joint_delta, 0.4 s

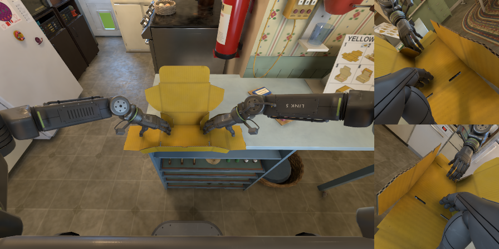R joints 94 46 -122 99 -58 32 125, 493 -133 817, 0 0 -100, 13 99 0, 81, tips 13 -20 97, 18 99 99, 3 99 99, -11 100 96, -23 97 79. L joints 80 49 -105 96 113 -40 -55, 497 139 807, 1 -2 -100, -10 100 -2, 81, tips 13 20 98, 18 -99 98, 3 -100 99, -11 -100 96, -23 -94 81. Torso joints 681. Base. Head 0 52. Camera 145 1 1344, 60 0 -80, 0 -100 0

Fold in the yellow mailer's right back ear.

R466464517458514502472500t500500500i500500500m499501501r500500500l499501499 L501491492492491500511500t500500501i500500500m497501501r500499500l500499498 B500500500
